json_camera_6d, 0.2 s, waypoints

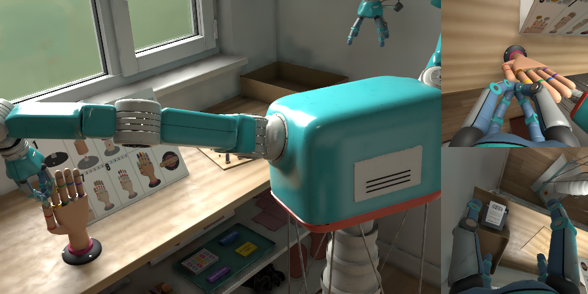R 498 -365 1660, 7 89 46, -93 22 -28, 126, tips 0 -73 123, 72 0 123, 0 72 123, -72 0 123. L -407 108 1134, 24 77 60, 0 -62 79, 0, tips 0 6 121, 6 0 122, 0 -8 122, -6 0 122. Base. Camera 797, -7 -89 -46
{"right": {"position": [0.498, -0.365, 1.660], "rotation": [0.350, 0.408, -0.843, -0.934, 0.215, -0.284], "gripper": 0.126, "thumb": [0.000, -0.073, 0.123], "index": [0.072, 0.000, 0.123], "middle": [0.000, 0.072, 0.123], "ring": [-0.072, 0.000, 0.123]}, "left": {"position": [-0.407, 0.108, 1.134], "rotation": [-0.971, 0.190, 0.143, -0.005, -0.615, 0.789], "gripper": 0.000, "thumb": [0.000, 0.006, 0.121], "index": [0.006, 0.000, 0.122], "middle": [0.000, -0.008, 0.122], "ring": [-0.006, 0.000, 0.122]}, "base": [0.000, 0.000, 0.000]}

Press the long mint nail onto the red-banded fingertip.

{"right": {"position": [0.497, -0.365, 1.660], "rotation": [0.351, 0.409, -0.843, -0.934, 0.215, -0.284], "gripper": 0.126, "thumb": [0.000, -0.073, 0.123], "index": [0.072, 0.000, 0.123], "middle": [0.000, 0.072, 0.123], "ring": [-0.072, 0.000, 0.123]}, "left": {"position": [-0.407, 0.110, 1.136], "rotation": [-0.971, 0.190, 0.143, -0.004, -0.615, 0.788], "gripper": 0.000, "thumb": [0.000, -0.021, 0.099], "index": [-0.034, -0.002, 0.072], "middle": [0.000, 0.033, 0.071], "ring": [0.034, -0.002, 0.075]}, "base": [0.000, 0.000, 0.000]}
